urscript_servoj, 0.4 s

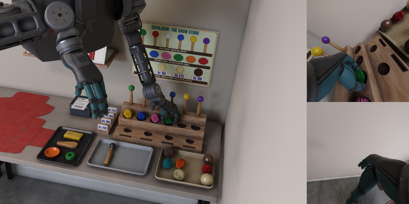R joints 94 68 -76 139 -110 89 -110, 422 -200 668, 0 0 -100, 100 0 0, 96, tips 15 -12 123, 21 106 124, 4 106 125, -13 107 122. L joints -55 31 -1 89 143 38 -76, 57 528 88, -16 13 -98, -64 -77 0, 40, tips 17 -20 125, 21 -73 125, 4 -77 126, -10 -40 66. Torso joints 659. Base. Camera 1091 -641 1170, -60 60 -53, 68 73 7
servoj([1.6413, 1.1791, -1.3191, 2.4320, -1.9238, 1.5470, -1.9121]) # right
rq_move(0) # right
set_thumb([0.015, -0.012, 0.123]) # right
set_index([0.021, 0.106, 0.124]) # right
set_middle([0.004, 0.106, 0.125]) # right
set_ring([-0.013, 0.107, 0.122]) # right
servoj([-0.9515, 0.5488, -0.0153, 1.5608, 2.4988, 0.6680, -1.3296]) # left
rq_move(148) # left
set_thumb([0.017, -0.020, 0.125]) # left
set_index([0.021, -0.073, 0.125]) # left
set_middle([0.004, -0.077, 0.126]) # left
set_ring([-0.010, -0.040, 0.066]) # left
set_torso([0.659])
set_base([0.000, 0.000, 0.0000])

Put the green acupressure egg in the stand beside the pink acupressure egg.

servoj([1.6418, 1.1796, -1.3185, 2.4315, -1.9226, 1.5474, -1.9131]) # right
servoj([-0.9484, 0.5497, -0.0176, 1.5566, 2.5034, 0.6665, -1.3322]) # left
rq_move(133) # left
set_thumb([0.016, -0.017, 0.125]) # left
set_index([0.020, -0.075, 0.125]) # left
set_middle([0.004, -0.079, 0.126]) # left
set_base([0.000, 0.000, -0.0001])
